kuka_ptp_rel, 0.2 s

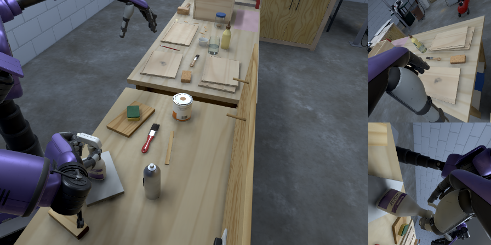R joints 52 132 -81 112 -6 89 -17, 289 -661 186, 69 57 -46, -64 77 0, 32, tips 26 45 218, 26 128 219, 11 79 110, -17 75 98, -39 74 89. L joints 105 14 -74 91 64 -98 72, 803 -10 309, 0 0 -100, -100 0 0, 168, tips 26 19 216, 37 -182 218, 7 -183 219, -22 -184 213, -49 -181 180. Torso joints 394. Camera 211 -1388 956, 43 60 -68, 85 -53 7

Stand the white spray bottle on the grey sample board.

R: PTP_REL {A1 0.01, A2 0.08, A3 0.04, A4 -0.01, A5 0.02, A6 0.09, A7 0.03}
R: GRIP(34.6)
R: SET_thumb({thumb_x -0.3, thumb_y -4.5, thumb_z 0.5})
R: SET_index({index_x -0.6, index_y 4.2, index_z 0.4})
